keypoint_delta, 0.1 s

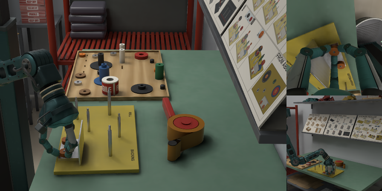R -208 650 989, 5 100 1, -68 2 73, 21, tips 0 -19 152, 16 9 152, -17 10 152. Base. Camera 688, 0 44 90, 100 -1 0

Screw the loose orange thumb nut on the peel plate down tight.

R500500500501500494500500506t500531480i463478468m538478467 B500500500
